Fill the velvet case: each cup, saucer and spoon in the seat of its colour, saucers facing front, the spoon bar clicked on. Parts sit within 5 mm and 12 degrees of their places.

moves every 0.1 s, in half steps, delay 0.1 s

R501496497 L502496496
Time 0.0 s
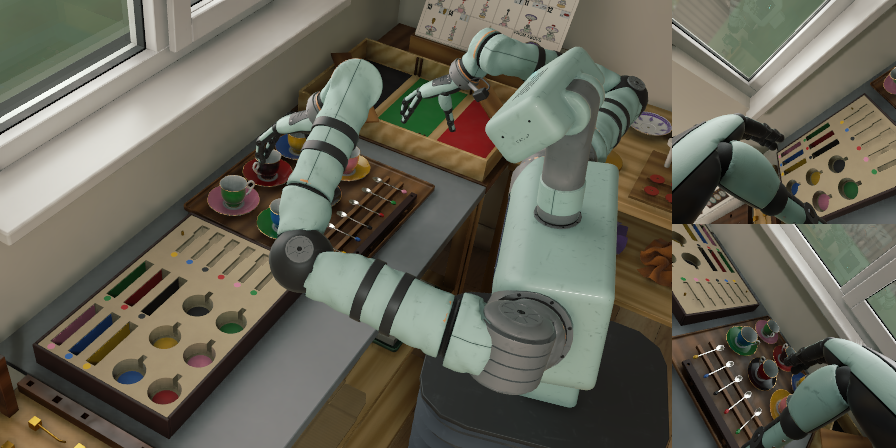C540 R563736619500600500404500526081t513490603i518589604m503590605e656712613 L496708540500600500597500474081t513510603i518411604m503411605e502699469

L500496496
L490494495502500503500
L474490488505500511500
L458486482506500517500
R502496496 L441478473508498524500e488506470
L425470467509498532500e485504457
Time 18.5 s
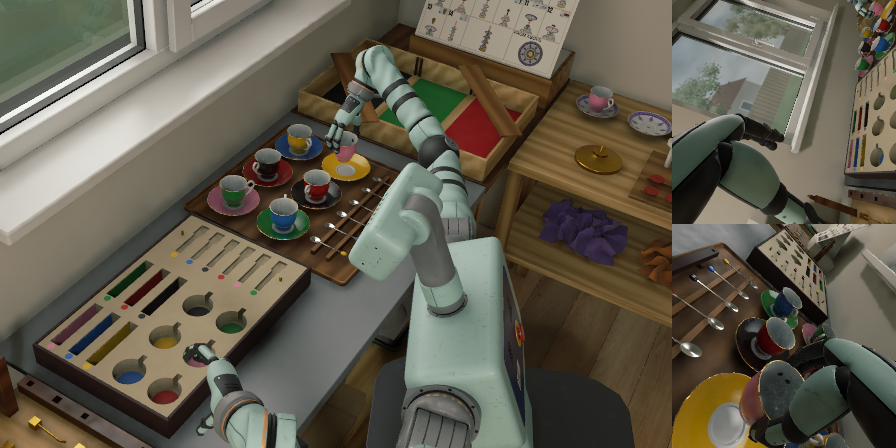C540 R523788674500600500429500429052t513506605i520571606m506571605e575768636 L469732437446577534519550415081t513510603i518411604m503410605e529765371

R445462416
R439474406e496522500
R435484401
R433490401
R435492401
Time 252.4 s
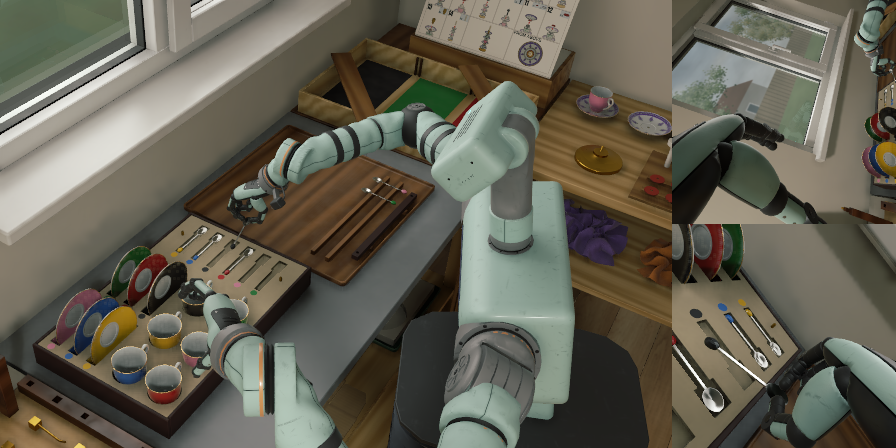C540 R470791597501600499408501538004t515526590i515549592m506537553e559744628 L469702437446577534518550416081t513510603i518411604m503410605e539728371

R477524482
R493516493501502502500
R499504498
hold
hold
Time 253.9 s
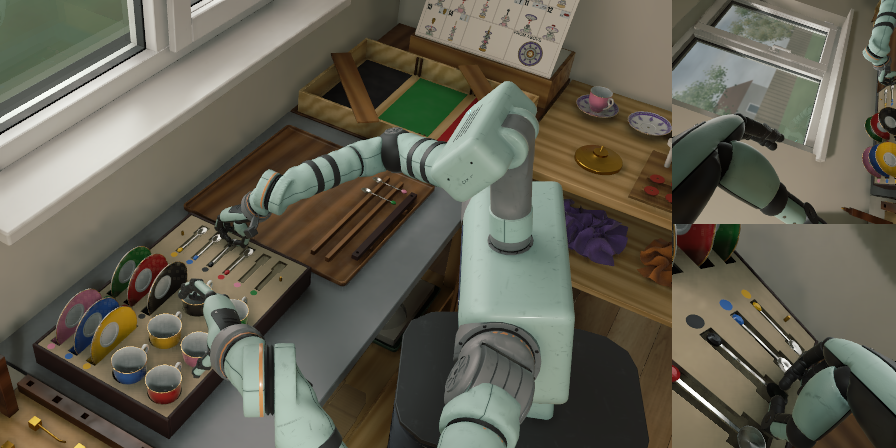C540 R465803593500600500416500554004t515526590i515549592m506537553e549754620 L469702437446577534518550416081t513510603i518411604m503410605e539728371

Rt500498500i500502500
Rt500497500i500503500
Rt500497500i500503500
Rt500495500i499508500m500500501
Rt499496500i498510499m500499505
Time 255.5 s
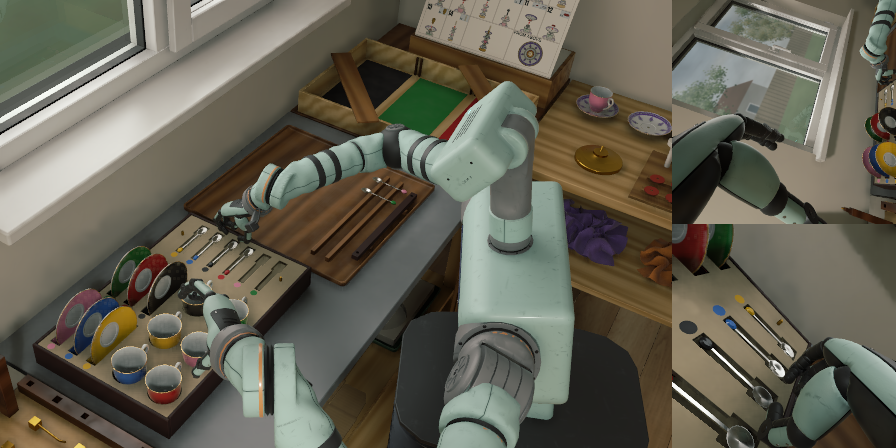C540 R466798595500600500415500553013t514521590i514557591m506537562e550752621 L469702437446577534518550416081t513510603i518411604m503410605e539728371

R541478573500472500500m500500501
R551492588499458498500t500501500i500498500m499500500
R555500591497450499500t500500501i500501501m500500501
R557506587498446501500m500500501
R559508583500444500500
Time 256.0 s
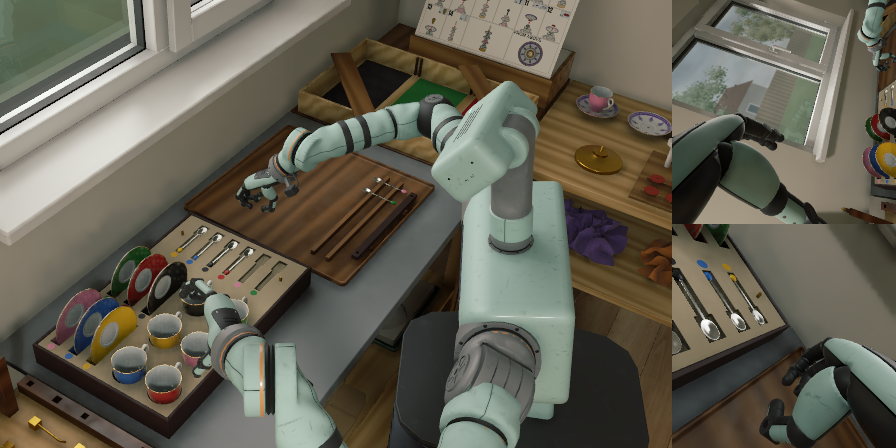C540 R478795616501600500402501521010t514523590i515555591m505536562e569740631 L469702437446577534518550416081t513510603i518411604m503410605e539728371

R563508578500446500500
R572506573498446501500
R578506567498446501500
R581508560500446500500
R588508553499444498500
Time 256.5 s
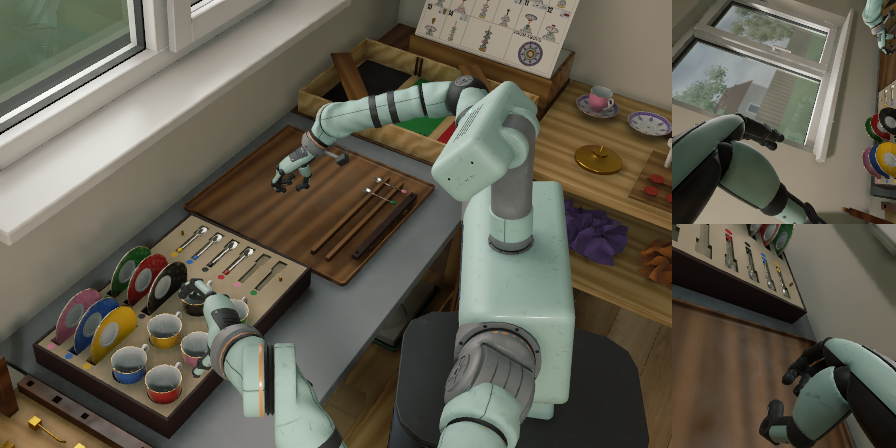C540 R496798637500600501405500470011t514523591i515556592m505536563e584729634 L469702437446577534518550416081t513510603i518411604m503410605e539728371

R593508546497444499500
R594508540497444499500e535540495
R596510536499444498500e531556492
R599512537501448497500e525556491
R597512534501458497500e524548490
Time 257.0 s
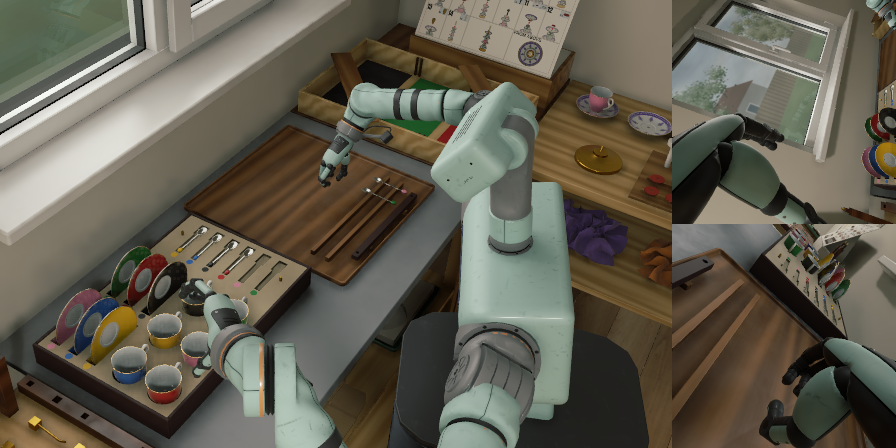C540 R520800649498600500433499426011t514523591i515556592m505536563e595737633 L469702437446577534518550416081t513510603i518411604m503410605e539728371

R589512529500472496500e524526492
R568512521500486496500e517510497
R543512513500494496500e508518495
R522506505e504514495
hold
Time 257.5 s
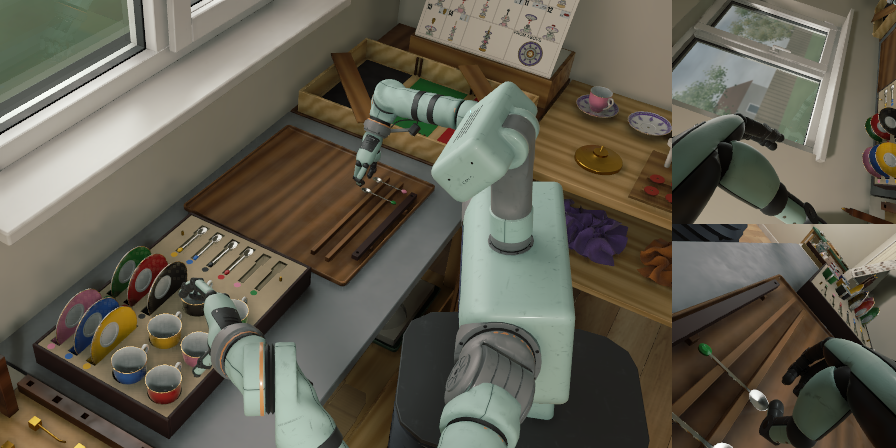C540 R538803656499600500447500415011t514523591i515556592m505536563e601744631 L469702437446577534518550416081t513510603i518411604m503410605e539728371

R503498498500500500500
R502496499
hold
R502500499
R502506499
R501514497
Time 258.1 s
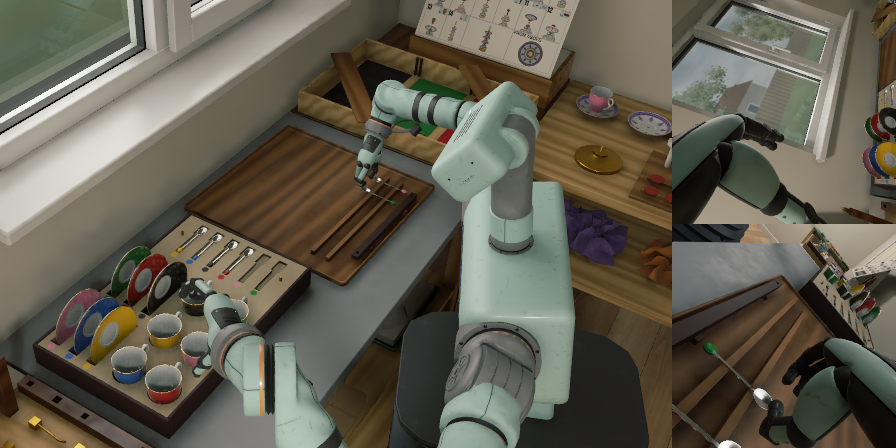C540 R538804656500600500447500415011t514523591i515556592m505536563e601745631 L469702437446577534518550416081t513510603i518411604m503410605e539728371

R501518497500498500500
R501518497
R501516497
R501514497
R502508499
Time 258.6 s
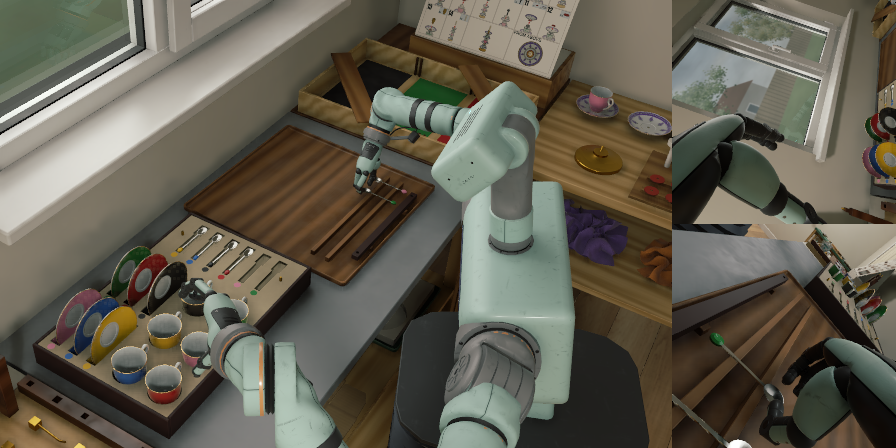C540 R538809656500600500448500415011t514523591i515556592m505536563e600748631 L469702437446577534518550416081t513510603i518411604m503410605e539728371

hold
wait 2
R501496497t501505500i501495500
hold
Ri500495500
Ri500495500
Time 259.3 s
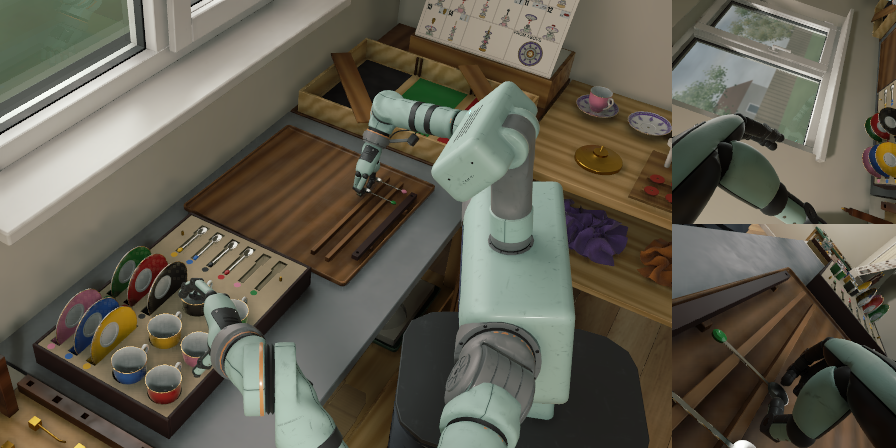C540 R538811656500600500448500415007t515526591i515553592m505536563e600749630 L469702437446577534518550416081t513510603i518411604m503410605e539728371

Rt500497500i500498500
Rt500499498i501498498m500500499
Rm500500497
Rt500502499i500497499
Ri500498500m500500497
